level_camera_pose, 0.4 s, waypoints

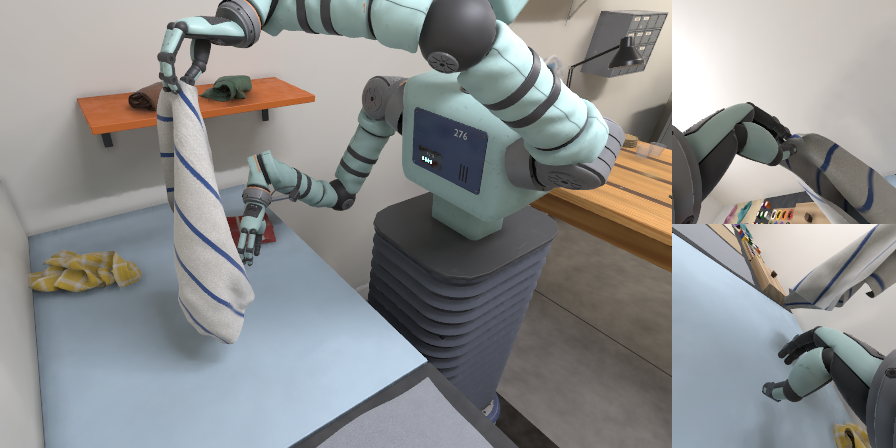R -166 541 715, -5 97 -25, -18 -26 -95, 40, tips 13 13 104, 18 66 105, 3 66 105. L -203 136 538, -29 83 -48, 42 56 71, 0, tips 13 -35 103, 18 -47 105, 4 -47 104. Base. Camera 1414, 2 53 85, 100 -3 0
R458635429495597475482474405040t500500500i500500500m500500500 L449534384471583452542556571000t500500500i500500500m500500500 B500500500

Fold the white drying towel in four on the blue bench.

R459635429495597475482474405040 L450534384471582451541557571000t501493497i500506498m500502499
